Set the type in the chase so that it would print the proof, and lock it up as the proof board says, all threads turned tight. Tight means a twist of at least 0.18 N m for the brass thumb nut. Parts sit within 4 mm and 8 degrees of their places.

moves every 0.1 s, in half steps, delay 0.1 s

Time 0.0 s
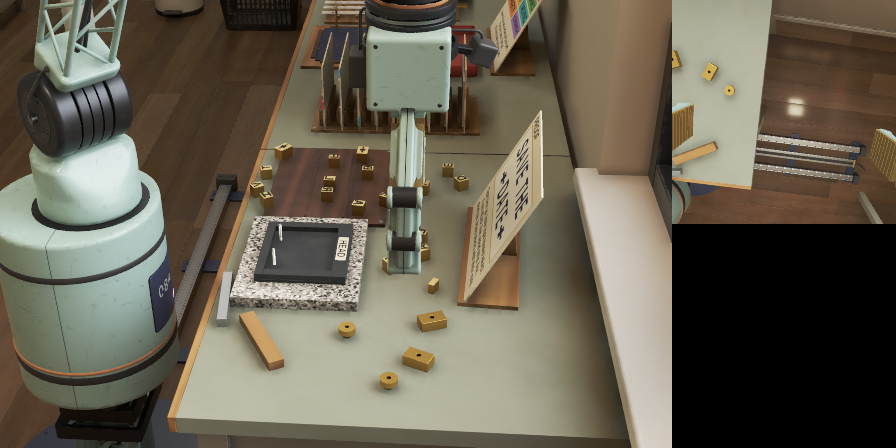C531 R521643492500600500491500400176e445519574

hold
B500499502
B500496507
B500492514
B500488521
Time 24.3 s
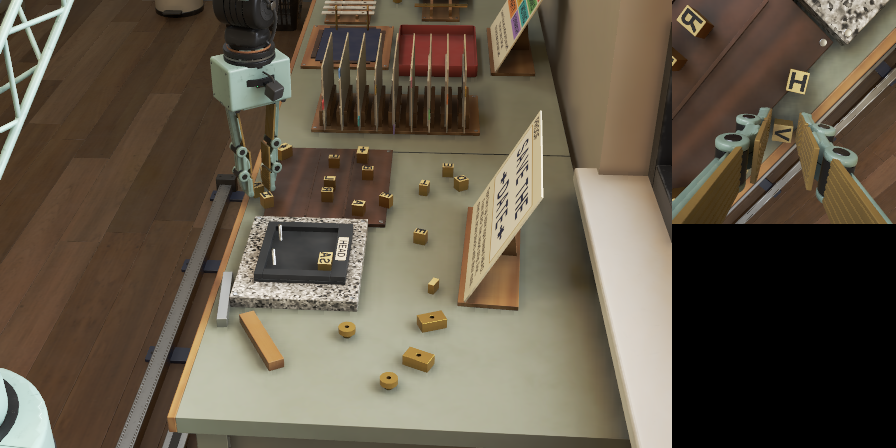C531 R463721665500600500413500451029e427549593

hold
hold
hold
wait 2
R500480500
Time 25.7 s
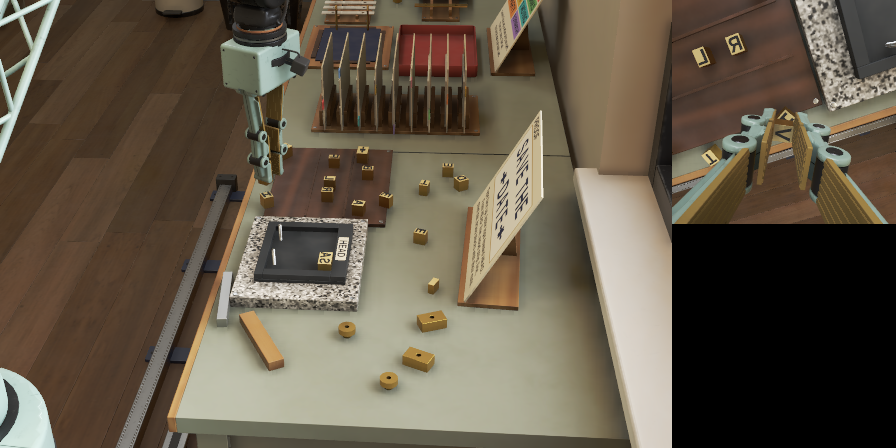C531 R472706648500600501464501407020e428538578

R532490439498430498500
R532492439498430498500
R530492439498430498500
R530496439496430499500
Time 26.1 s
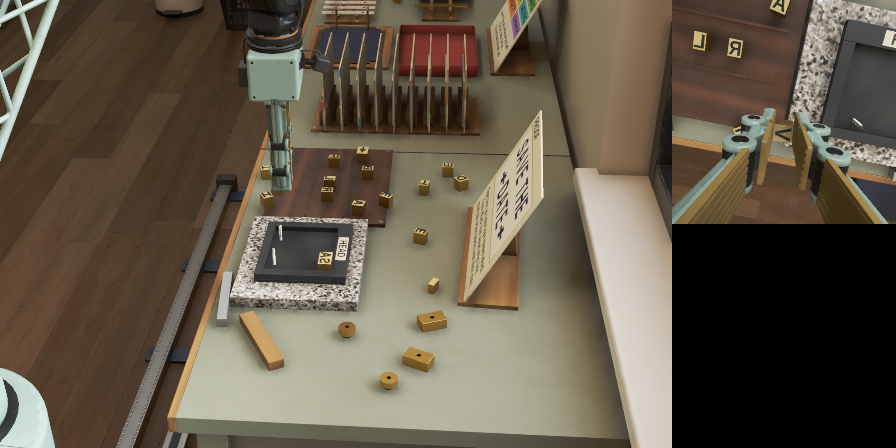C531 R479705635500600501517502401020e432534569

R528498440496430499500
R530500441498430498500
R530502441498430498500
R530502439498432498500
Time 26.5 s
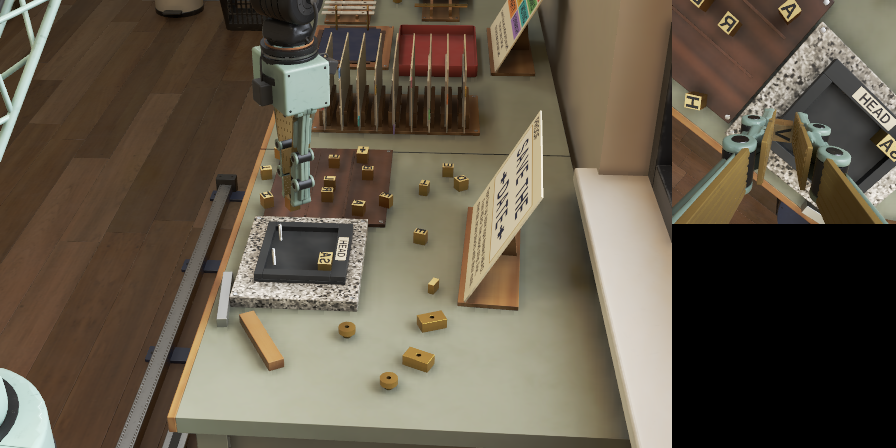C531 R484705624500600501559501419020e435531562

R530502439498432498500
R530504439498430498500
R530506439498430498500
R530506439496432499500
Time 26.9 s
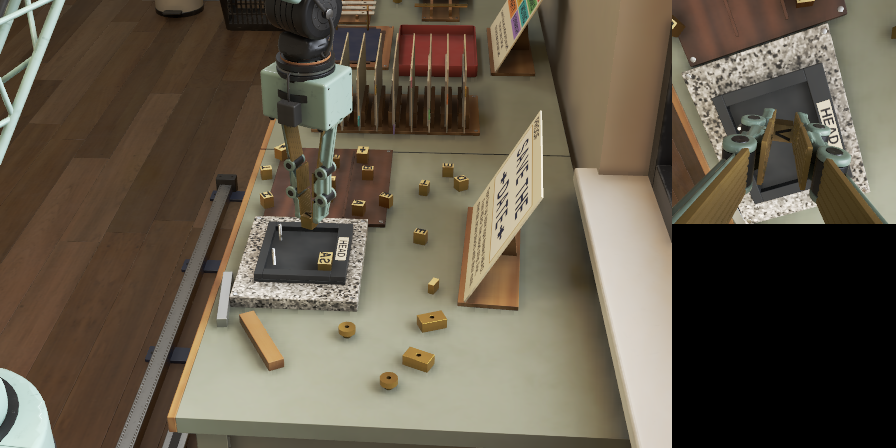C531 R492706609500600501594501466020e439529556

R526504452498444498500
R516504468498462500500
R508502483498478498500
hold
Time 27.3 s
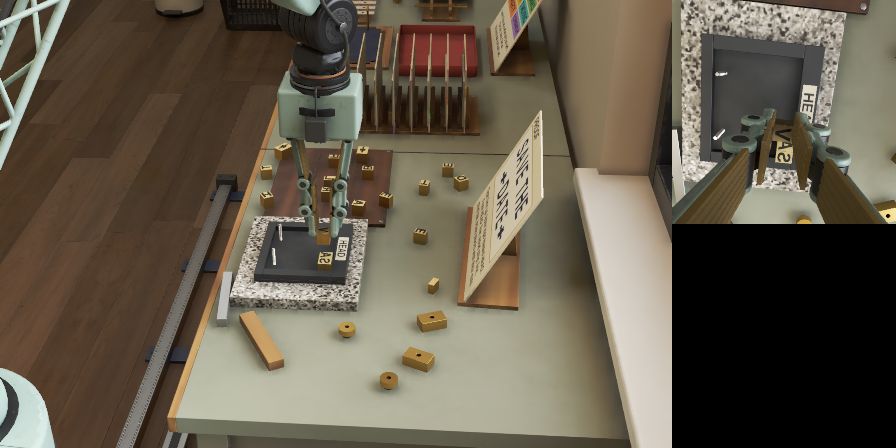C531 R495706602500600501600500491020e442529552

R500500500
hold
hold
R500508500
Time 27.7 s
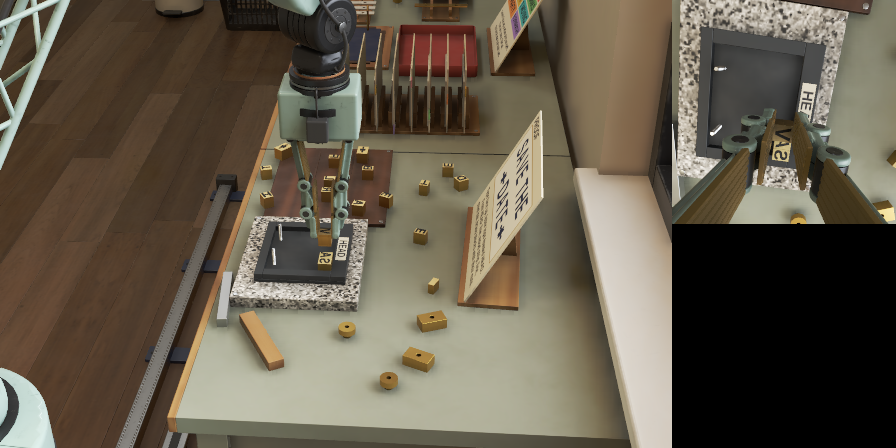C531 R495707603501600500600499491020e442529552

R500522500
R500530500
R500526500
R500518500500500500500
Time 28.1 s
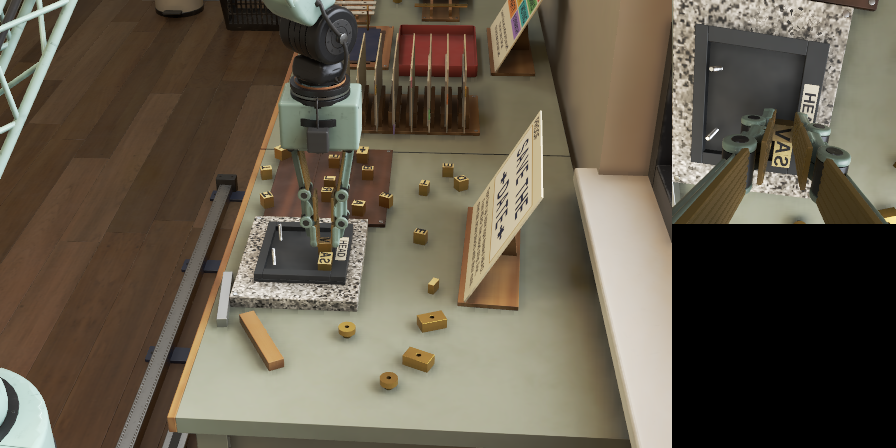C531 R495712602500600500600500491020e444532555

R502512498
R503508495
R505504493
R503502495
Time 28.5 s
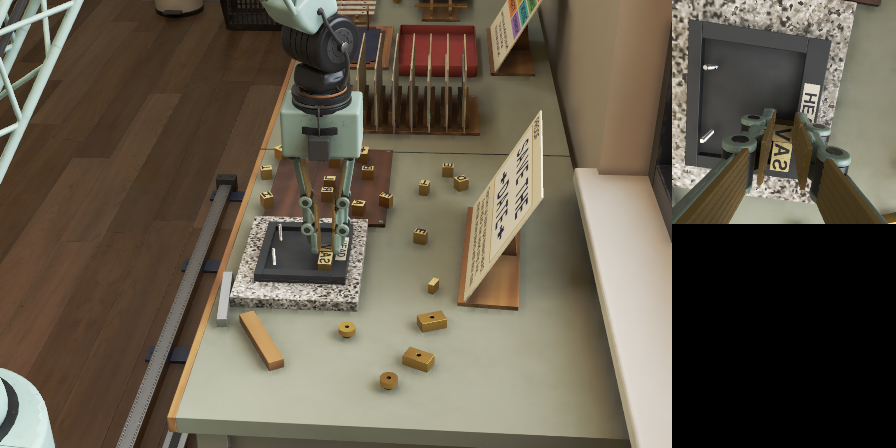C531 R496714602500600500600500491020e446533555

hold
hold
R500500498498500500510
R500500498500500500509
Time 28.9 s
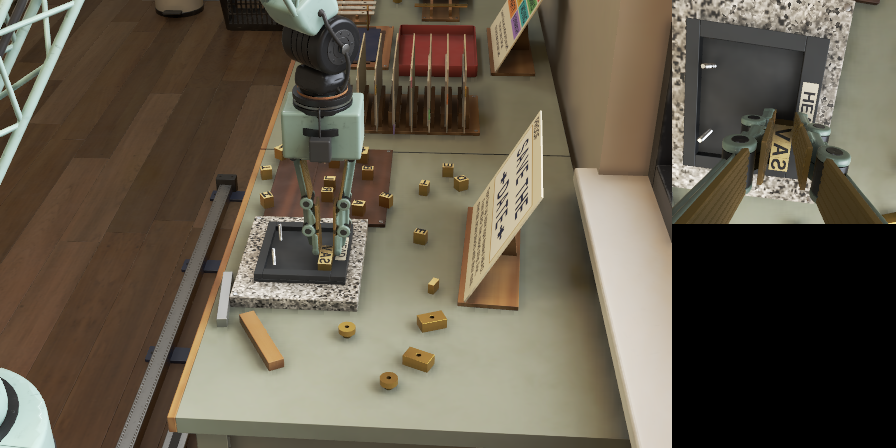C531 R496714602500600500600500491020e446533555

hold
hold
hold
hold
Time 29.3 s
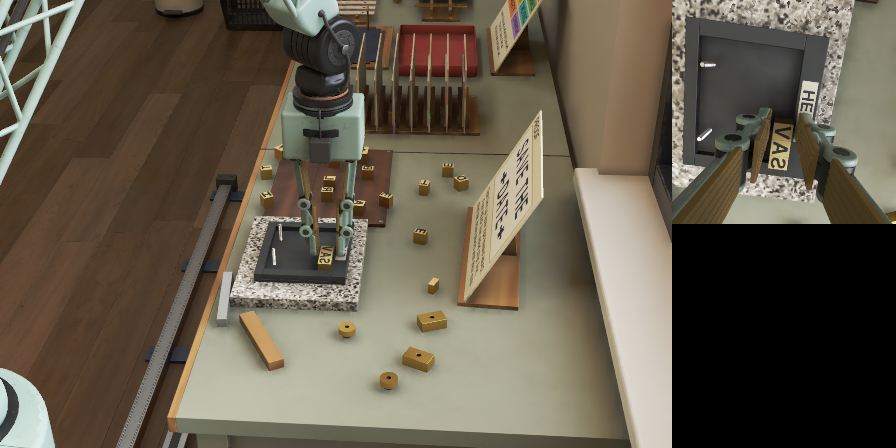C531 R496714601500600501600500491029e446533555

R500482502
R505464505
R515466522
R531484546
